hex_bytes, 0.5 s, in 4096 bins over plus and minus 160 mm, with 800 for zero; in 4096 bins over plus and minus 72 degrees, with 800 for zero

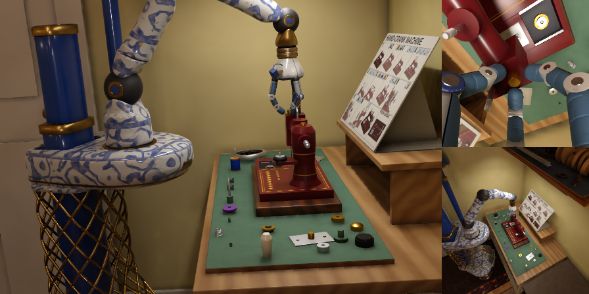R 182 260 1521, 0 100 -1, -47 0 88, 24, tips 0 -20 146, 17 10 146, -17 10 146. Base. Camera 482, -2 23 97, 100 7 0

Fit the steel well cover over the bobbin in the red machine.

7A38FA6C07F47F7839D4B800800800800800800800800800800800800
